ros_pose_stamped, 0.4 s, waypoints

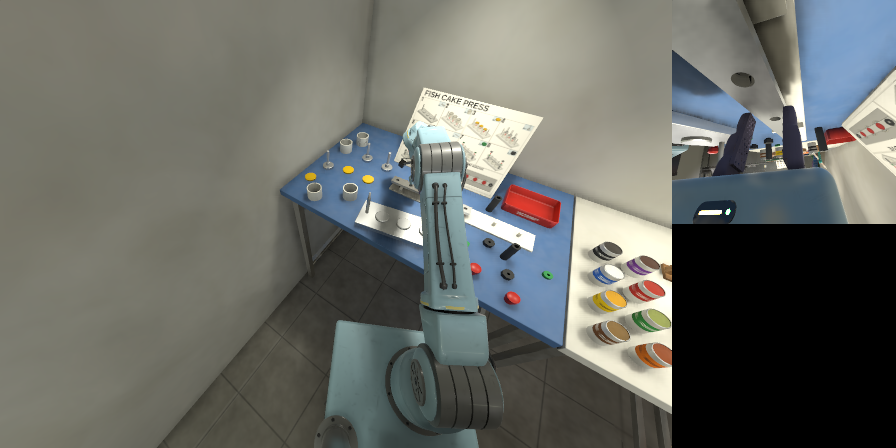R 703 -65 44, -18 -38 -91, 88 -47 2, 34. Camera 11 195 638, 61 8 -79, 13 -99 0
pose: {position: {x: 0.7027, y: -0.0651, z: 0.0440}, orientation: {x: 0.838, y: 0.502, z: -0.179, w: 0.122}}
gripper: {position: 0.0337}

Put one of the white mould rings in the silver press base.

pose: {position: {x: 0.7009, y: -0.0676, z: 0.0240}, orientation: {x: 0.833, y: 0.508, z: -0.187, w: 0.113}}
gripper: {position: 0.0000}
